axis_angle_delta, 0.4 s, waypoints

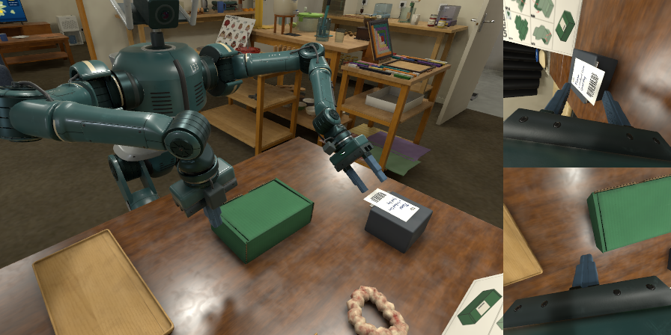R 540 -183 900, -1 20 -98, 5 98 20, 0. L 663 244 857, 83 -3 -56, -56 0 -83, 60. Base. Camera 910 -438 1314, -61 58 -54, 68 73 2

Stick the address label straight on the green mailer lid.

right position: 0.0 0.0 -0.1
left position: 2.2 -0.1 -1.9; rotation: 0.52 0.68 0.52 0.3
base: 0.0 0.0 0.0
